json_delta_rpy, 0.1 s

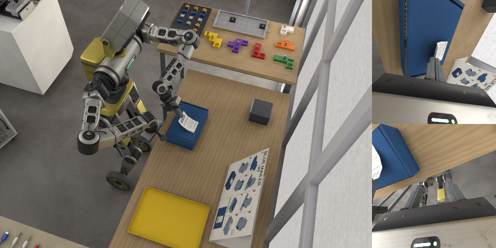R 322 -219 163, 0 17 -98, -19 -97 -17, 60. L 390 -22 142, 56 -1 -83, 83 -1 56, 0. Base. Camera 758 -1014 1579, -18 54 -82, 93 36 3

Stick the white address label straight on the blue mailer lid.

{"left": {"position": {"x": -3.1, "y": 0.1, "z": -5.0}}}
